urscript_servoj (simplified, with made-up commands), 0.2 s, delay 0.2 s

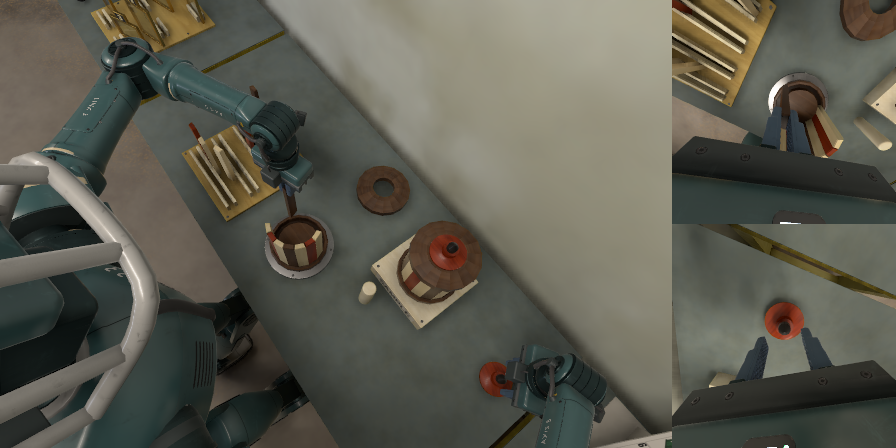R joints 96 46 -124 65 -72 65 -109, 548 -392 73, 0 0 -100, -84 -54 0, 47. L joints 80 49 -80 117 -94 96 87, 397 180 177, -1 0 -100, 33 -94 -1, 9. Torso joints 339. Base. Camera 256 -169 871, 24 30 -93, 81 -58 2
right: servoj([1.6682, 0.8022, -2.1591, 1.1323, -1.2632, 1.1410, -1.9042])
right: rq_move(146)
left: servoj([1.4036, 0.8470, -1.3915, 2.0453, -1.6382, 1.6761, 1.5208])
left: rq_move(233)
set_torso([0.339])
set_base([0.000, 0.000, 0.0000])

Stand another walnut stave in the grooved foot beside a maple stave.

right: servoj([1.6696, 0.8032, -2.1590, 1.1340, -1.2634, 1.1414, -1.9034])
left: servoj([1.4022, 0.5923, -1.3999, 1.9205, -1.6714, 1.6899, 2.0674])
left: rq_move(254)
